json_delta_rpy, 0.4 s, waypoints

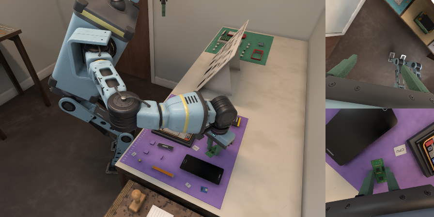R 531 -520 12, 2 1 -100, -65 76 -1, 28. L 345 429 208, 0 0 -100, 0 -100 0, 110. Base. Camera 332 -1022 689, 0 74 -68, 100 0 0

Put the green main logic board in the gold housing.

{"right": {"position": {"x": 0.7, "y": -0.9, "z": 4.4}, "rotation": {"roll": 0.2, "pitch": 0.1, "yaw": 0.0}, "grip": 0.24}, "left": {"position": {"x": 0.4, "y": -0.3, "z": 0.0}}}
